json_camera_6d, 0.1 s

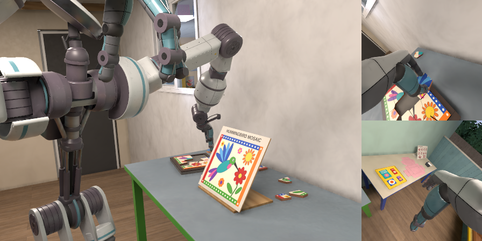R -60 -71 409, 7 98 16, 75 6 -66, 119, tips 21 -14 152, 30 130 154, 6 130 155. L 178 154 1743, 20 97 13, -12 16 -98, 18, tips 21 -32 153, 23 -87 155, 9 -55 79. Base. Camera 538, -6 -99 -16
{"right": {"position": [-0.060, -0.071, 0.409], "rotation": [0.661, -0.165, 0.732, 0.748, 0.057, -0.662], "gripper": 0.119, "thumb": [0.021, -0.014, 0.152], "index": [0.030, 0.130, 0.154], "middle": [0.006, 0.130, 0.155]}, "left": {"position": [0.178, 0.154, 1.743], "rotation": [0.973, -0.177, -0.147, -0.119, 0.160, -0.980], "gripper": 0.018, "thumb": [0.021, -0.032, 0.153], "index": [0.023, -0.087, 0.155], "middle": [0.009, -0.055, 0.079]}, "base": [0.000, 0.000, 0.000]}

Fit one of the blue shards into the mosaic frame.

{"right": {"position": [-0.061, -0.071, 0.410], "rotation": [0.661, -0.165, 0.732, 0.748, 0.057, -0.662], "gripper": 0.119, "thumb": [0.021, -0.014, 0.152], "index": [0.030, 0.130, 0.154], "middle": [0.006, 0.130, 0.155]}, "left": {"position": [0.129, 0.158, 1.771], "rotation": [0.979, -0.202, 0.022, 0.055, 0.158, -0.986], "gripper": 0.002, "thumb": [0.024, -0.051, 0.149], "index": [0.025, -0.070, 0.151], "middle": [0.009, -0.055, 0.079]}, "base": [0.000, 0.000, 0.000]}
